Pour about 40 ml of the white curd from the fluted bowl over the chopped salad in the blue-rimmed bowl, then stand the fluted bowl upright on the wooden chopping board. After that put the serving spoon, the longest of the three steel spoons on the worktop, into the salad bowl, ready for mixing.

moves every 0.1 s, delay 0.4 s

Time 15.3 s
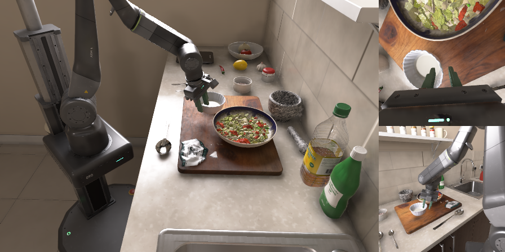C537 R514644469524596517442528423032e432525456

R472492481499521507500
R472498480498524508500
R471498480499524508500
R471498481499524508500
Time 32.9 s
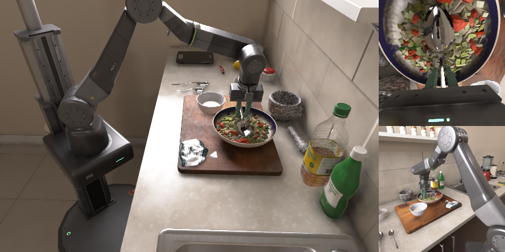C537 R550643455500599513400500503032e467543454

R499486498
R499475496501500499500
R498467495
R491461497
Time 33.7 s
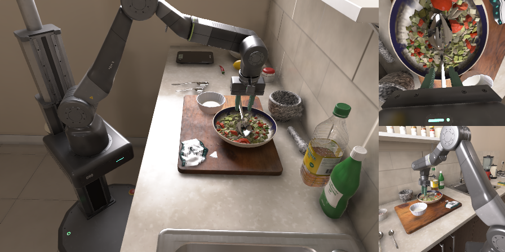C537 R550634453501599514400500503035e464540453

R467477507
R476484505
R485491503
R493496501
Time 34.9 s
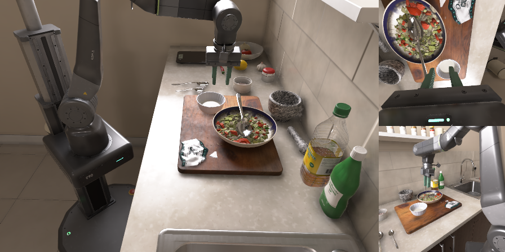C537 R528611458501599514400500503035e438527452

hold
hold
hold
hold
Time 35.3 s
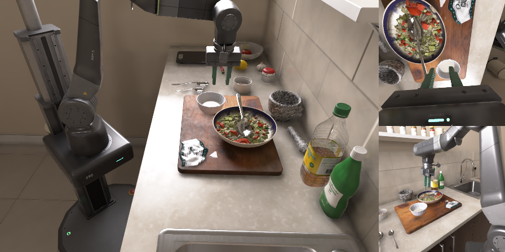C537 R528611457501599514400500503035e438527452

hold
hold
hold
hold
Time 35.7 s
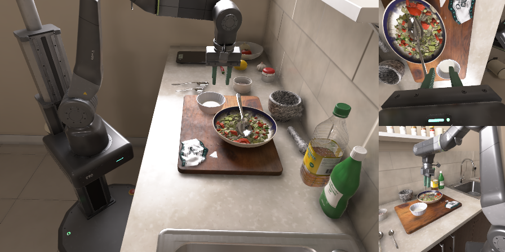C537 R528611457501599514400500503035e438527452

hold
hold
hold
hold
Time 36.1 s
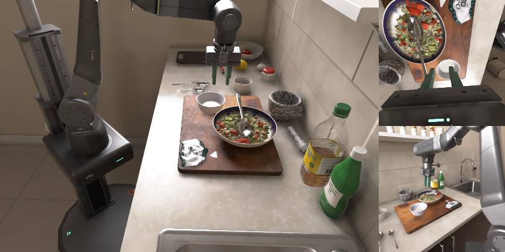C537 R528611457501599514400500503035e438527452

done
